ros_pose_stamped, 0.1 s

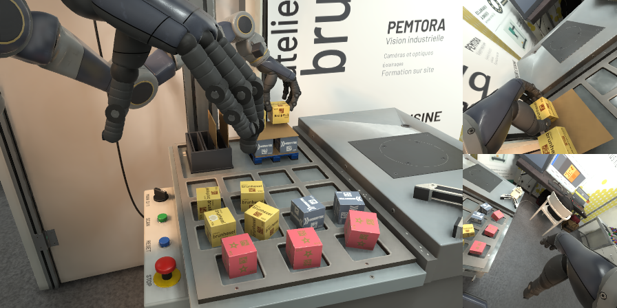R 398 -24 1040, 0 0 -100, 100 0 0, 96, tips 15 -12 123, 21 106 124, 4 106 125, -13 107 122, -28 104 102. L 545 629 838, 0 0 -100, -98 -22 0, 43, tips 16 -17 124, 21 -74 126, 4 -75 125, -13 -75 122, -28 -71 110. Base. Camera 458 -308 1157, -5 89 -44, 100 4 -2
right_pose: {position: {x: 0.3983, y: -0.0238, z: 1.0400}, orientation: {x: 0.707, y: 0.707, z: -0.002, w: 0.000}}
right_gripper: {position: 0.0960}
right_thumb: {thumb_x: 0.0149, thumb_y: -0.0120, thumb_z: 0.1231}
right_index: {index_x: 0.0211, index_y: 0.1056, index_z: 0.1242}
right_middle: {middle_x: 0.0039, middle_y: 0.1063, middle_z: 0.1253}
right_ring: {ring_x: -0.0125, ring_y: 0.1067, ring_z: 0.1216}
right_little: {little_x: -0.0282, little_y: 0.1044, little_z: 0.1022}
left_pose: {position: {x: 0.5453, y: 0.6288, z: 0.8376}, orientation: {x: 0.780, y: -0.626, z: -0.001, w: 0.000}}
left_gripper: {position: 0.0430}
left_thumb: {thumb_x: 0.0157, thumb_y: -0.0166, thumb_z: 0.1245}
left_index: {index_x: 0.0212, index_y: -0.0745, index_z: 0.1259}
left_middle: {middle_x: 0.0044, middle_y: -0.0748, middle_z: 0.1254}
left_ring: {ring_x: -0.0125, ring_y: -0.0746, ring_z: 0.1218}
left_little: {little_x: -0.0280, little_y: -0.0711, little_z: 0.1096}
base: {forward: 0.0000, left: 0.0000, turn_left: 0.000}

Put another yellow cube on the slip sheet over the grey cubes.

left_pose: {position: {x: 0.5464, y: 0.6296, z: 0.8299}, orientation: {x: 0.785, y: -0.620, z: -0.001, w: 0.012}}
left_gripper: {position: 0.0447}
left_thumb: {thumb_x: 0.0157, thumb_y: -0.0150, thumb_z: 0.1245}
left_index: {index_x: 0.0212, index_y: -0.0760, index_z: 0.1259}
left_middle: {middle_x: 0.0044, middle_y: -0.0763, middle_z: 0.1255}
left_ring: {ring_x: -0.0125, ring_y: -0.0762, ring_z: 0.1218}
left_little: {little_x: -0.0280, little_y: -0.0731, little_z: 0.1096}
base: {forward: -0.0002, left: 0.0001, turn_left: 0.000}
